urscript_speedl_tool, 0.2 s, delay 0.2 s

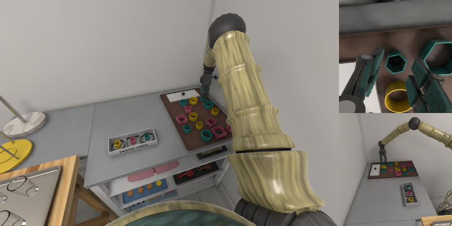R 276 568 895, 0 100 -2, -6 -2 -100, 48. Base. Head -24 41. Camera 1478, 0 66 75, 100 0 0

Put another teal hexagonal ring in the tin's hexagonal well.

speedl(in_tool([0.003, 0.000, 0.046, 0.00, 0.00, 0.00]), a=5)
rq_move(146)
set_base([0.000, 0.000, 0.00])
set_head([0.00, 0.00])
